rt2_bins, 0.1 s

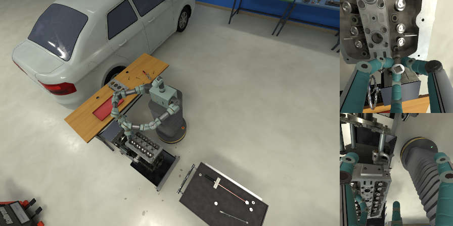R 507 -231 1033, -12 8 -99, -96 25 14, 142, tips 0 -82 146, 71 41 147, -71 41 147. L 611 -87 983, 19 2 -98, 87 46 18, 15, tips 0 19 145, 12 -7 144, -13 -7 144. Base. Camera 748 730 2515, -36 -34 -87, -57 82 -9

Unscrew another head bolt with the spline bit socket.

0 128 128 128 128 128 128 0 128 128 128 128 128 128 128 128 128 127 128 128 128 129 134 214 128 128 128 128 128 128 128 128 128 128 128 128
